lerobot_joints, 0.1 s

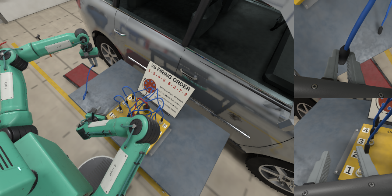R joints 116 -6 -115 125 35 -76 -58, 452 163 226, 77 41 -49, 49 -87 3, 46. L joints 124 57 -118 83 -66 90 -113, 625 430 322, 1 -13 -99, -71 70 -9, 15. Torso joints 700. Base. Camera 305 -279 1023, 43 30 -85, 64 -76 6
{"right_j1.pos": 115.7, "right_j2.pos": -5.9, "right_j3.pos": -114.6, "right_j4.pos": 124.6, "right_j5.pos": 34.5, "right_j6.pos": -76.4, "right_j7.pos": -58.2, "right_grip.pos": 42, "left_j1.pos": 123.8, "left_j2.pos": 56.7, "left_j3.pos": -117.8, "left_j4.pos": 82.7, "left_j5.pos": -66.1, "left_j6.pos": 90.4, "left_j7.pos": -112.6, "left_grip.pos": 14, "t1.pos": 699.6, "forward.pos": 0.0, "left.pos": 0.0, "turn_left.pos": 0.0}

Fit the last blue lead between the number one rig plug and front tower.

{"right_j1.pos": 114.7, "right_j2.pos": -6.3, "right_j3.pos": -115.6, "right_j4.pos": 123.9, "right_j5.pos": 25.3, "right_j6.pos": -72.2, "right_j7.pos": -58.4, "right_grip.pos": 42, "left_j1.pos": 128.6, "left_j2.pos": 57.4, "left_j3.pos": -117.3, "left_j4.pos": 80.0, "left_j5.pos": -57.6, "left_j6.pos": 97.2, "left_j7.pos": -100.5, "left_grip.pos": 0, "t1.pos": 699.8, "forward.pos": 0.0, "left.pos": 0.0, "turn_left.pos": 0.0}
